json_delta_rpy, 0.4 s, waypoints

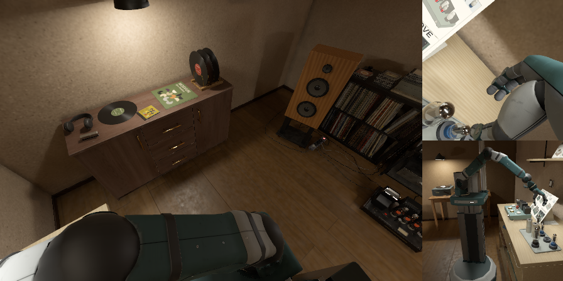R 134 665 1072, 18 1 -98, -13 99 -1, 50, tips 15 15 124, 21 79 125, 4 80 125. Base. Camera 12 143 1704, 61 -26 -75, -39 -92 0

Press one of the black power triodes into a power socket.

{"arm": {"position": {"x": -6.6, "y": 5.7, "z": 0.7}, "rotation": {"roll": 1.0, "pitch": -1.2, "yaw": 2.0}, "thumb": {"thumb_x": 0.1, "thumb_y": -0.2, "thumb_z": 0.0}, "index": {"index_x": 0.0, "index_y": -0.1, "index_z": 0.0}}}
